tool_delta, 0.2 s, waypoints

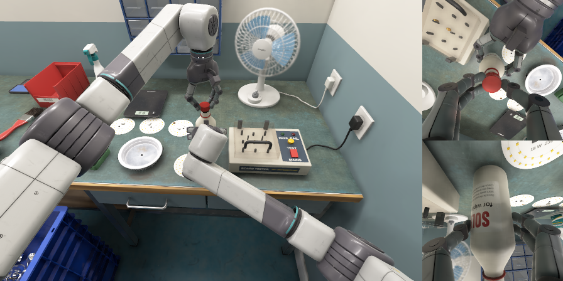R -24 503 539, -6 59 80, -100 0 -8, 63, tips 0 -42 145, 12 38 147, -12 39 147. L -26 393 545, 1 100 0, -89 0 -46, 24, tips 0 21 145, 12 -20 146, -12 -20 146. Camera 606, -1 72 70, 100 1 0

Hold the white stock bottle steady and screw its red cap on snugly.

R500500500500500500485t500523496i500482497m500481497 L500500501500500500485t500481492i500516494m500516494
